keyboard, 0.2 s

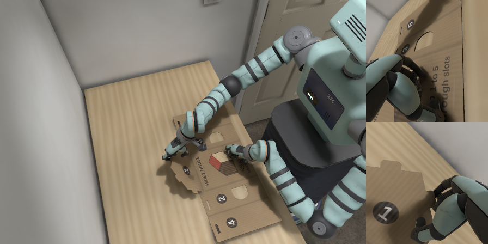R -28 991 508, 14 99 -4, -96 13 -24, 22, tips 13 17 91, 13 67 92, 5 37 62. L 213 1079 555, 0 100 0, 84 0 -55, 28, tips 13 -11 90, 13 -67 91, 5 -36 62. Base. Camera 1080, 0 83 56, 100 1 0

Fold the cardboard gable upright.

R> d16 r13 w5 k1 q1 j2 x1 thumb 1 1 0 L> z3
